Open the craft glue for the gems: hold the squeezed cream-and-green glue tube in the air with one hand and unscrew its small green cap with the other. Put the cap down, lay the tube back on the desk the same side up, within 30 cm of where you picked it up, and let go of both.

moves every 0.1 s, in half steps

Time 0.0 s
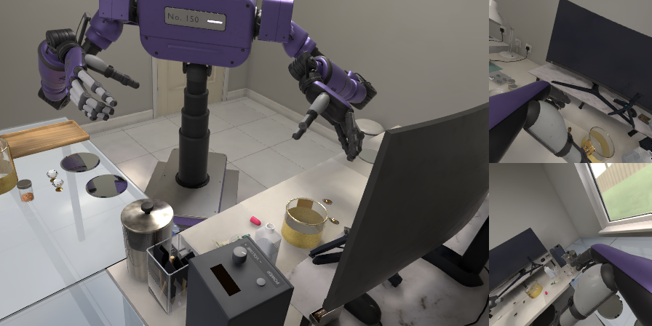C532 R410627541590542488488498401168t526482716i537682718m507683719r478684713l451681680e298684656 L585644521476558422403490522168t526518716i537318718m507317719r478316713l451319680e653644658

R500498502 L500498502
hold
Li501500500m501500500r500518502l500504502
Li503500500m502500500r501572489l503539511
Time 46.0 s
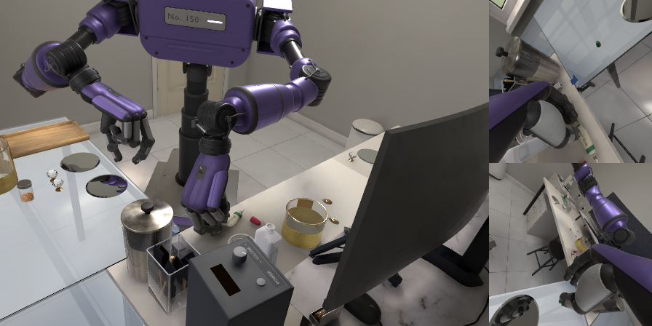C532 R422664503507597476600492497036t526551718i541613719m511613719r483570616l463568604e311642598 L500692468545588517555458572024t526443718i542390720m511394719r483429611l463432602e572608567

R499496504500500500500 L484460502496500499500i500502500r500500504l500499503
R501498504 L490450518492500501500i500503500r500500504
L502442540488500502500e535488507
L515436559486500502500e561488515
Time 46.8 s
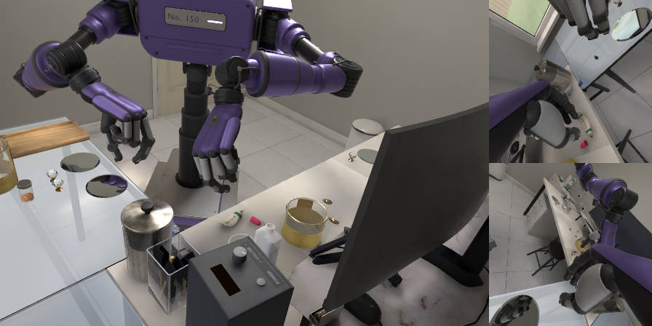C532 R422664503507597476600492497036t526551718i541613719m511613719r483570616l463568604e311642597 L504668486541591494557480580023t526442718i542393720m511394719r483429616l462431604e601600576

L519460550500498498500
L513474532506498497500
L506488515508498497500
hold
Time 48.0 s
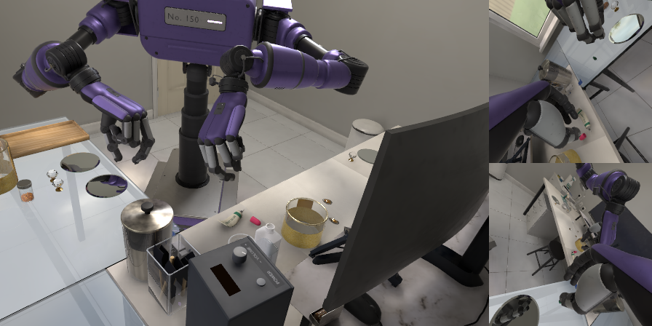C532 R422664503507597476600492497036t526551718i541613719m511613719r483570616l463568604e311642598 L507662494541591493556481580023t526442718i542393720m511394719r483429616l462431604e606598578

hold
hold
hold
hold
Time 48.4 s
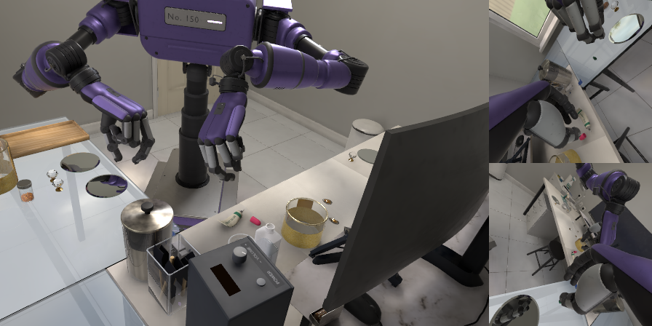C532 R422664503507597476600492497036t526551718i541613719m511613719r483570616l463568604e311642598 L507662494541591493556481580023t526442718i542393720m511394719r483429616l462431604e606598578

hold
hold
hold
hold
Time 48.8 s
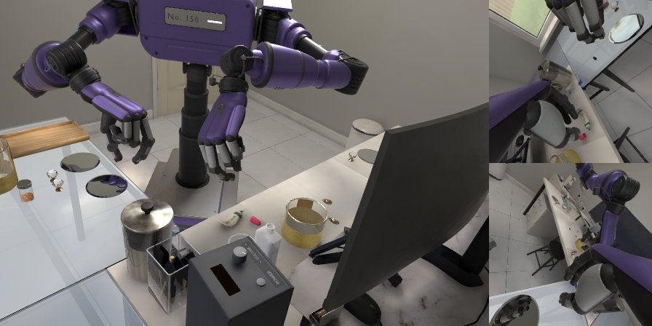C532 R422664503507597476600492497036t526551718i541613719m511613719r483570616l463568604e311642598 L507662494541591493556481580023t526442718i542393720m511394719r483429616l462431604e606598578

done
